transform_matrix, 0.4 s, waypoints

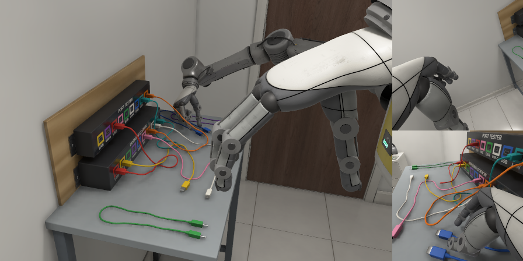R 616 -425 33, -43 39 -82, 66 75 0, 14, tips 15 29 134, 16 72 136, 7 47 80, -11 43 72. L 462 402 396, 0 0 -100, -100 0 0, 104, tips 9 10 133, 25 -112 135, 6 -113 135, -11 -113 131. Base. Camera 535 696 585, 6 -89 -46, -100 -8 4
right matrix: -0.612 0.663 -0.431 0.616 0.540 0.748 0.386 -0.425 0.578 0.004 -0.816 0.033; gripper: 0.014; thumb: 0.015 0.029 0.134; index: 0.016 0.072 0.136; middle: 0.007 0.047 0.080; ring: -0.011 0.043 0.072
left matrix: 0.000 -1.000 -0.002 0.462 -1.000 0.000 0.001 0.402 -0.001 0.002 -1.000 0.396; gripper: 0.104; thumb: 0.009 0.010 0.133; index: 0.025 -0.112 0.135; middle: 0.006 -0.113 0.135; ring: -0.011 -0.113 0.131
base: 0.000 0.000 0.000

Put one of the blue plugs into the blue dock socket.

right matrix: -0.612 0.663 -0.432 0.607 0.539 0.749 0.386 -0.417 0.579 0.003 -0.815 0.023; gripper: 0.013; thumb: 0.015 0.030 0.134; index: 0.016 0.071 0.136; middle: 0.006 0.047 0.080
left matrix: 0.000 -1.000 0.000 0.462 -1.000 0.000 0.001 0.402 -0.001 0.000 -1.000 0.396
